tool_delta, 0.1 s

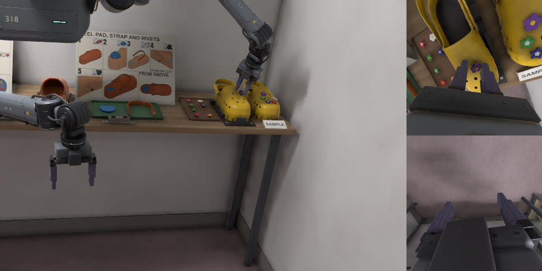R -288 672 1088, 0 100 0, -92 0 -38, 94. L 236 531 1751, -16 94 29, 90 26 -35, 29. Base. Camera 657, 5 40 91, 99 -14 0

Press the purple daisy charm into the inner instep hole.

R500500500 L500500498500500497500
